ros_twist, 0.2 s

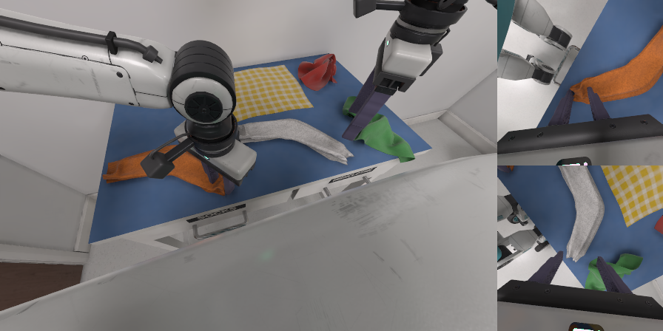R 336 -344 862, 0 0 -100, 71 -71 0, 84. L 322 -18 776, 7 5 -100, 80 60 9, 36. Base. Head -19 58. Camera 135 -22 1137, 50 -17 -85, -32 -95 0

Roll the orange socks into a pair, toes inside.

right_twist: {linear: {x: 0.000, y: 0.000, z: 0.000}, angular: {x: 0.00, y: 0.00, z: 0.00}}
right_gripper: {position: 0.084}
left_twist: {linear: {x: 0.009, y: 0.004, z: -0.001}, angular: {x: 0.00, y: 0.00, z: 0.00}}
left_gripper: {position: 0.026}
cmd_vel: {linear: {x: 0.000, y: 0.000}, angular: {z: 0.00}}
head: {pan: 0.00, tilt: 0.00}
